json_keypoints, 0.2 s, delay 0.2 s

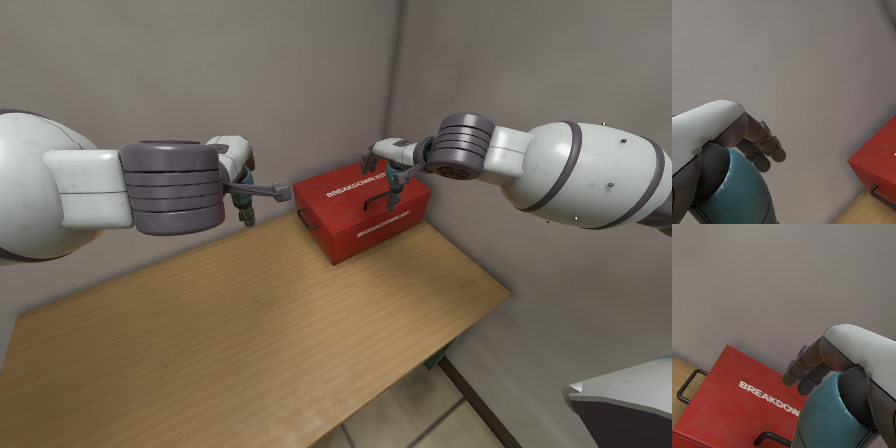R 604 -232 1158, 27 5 -96, 94 21 27, 100, tips 21 -2 153, 30 118 155, 6 118 155. L 548 68 1234, 41 0 -91, -91 2 -41, 100, tips 21 2 153, 30 -118 155, 5 -118 154. Base. Head -12 45. Camera 115 -17 1546, 69 -15 -71, -21 -98 0
{"right": {"points": [571.4, -237.9, 1273.6, 547.2, -244.4, 1141.8, 659.9, -218.8, 1174.5], "thumb": [21.3, -2.3, 153.2], "index": [30.0, 118.1, 155.1], "middle": [5.9, 118.3, 154.5]}, "left": {"points": [498.8, 69.0, 1343.2, 492.9, 69.6, 1209.2, 602.3, 67.4, 1258.0], "thumb": [21.2, 2.4, 153.4], "index": [30.1, -118.0, 154.9], "middle": [5.4, -117.7, 154.4]}, "base": [0.0, 0.0, 0.000], "head": [-0.211, 0.786]}

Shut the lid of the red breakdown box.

{"done": true}
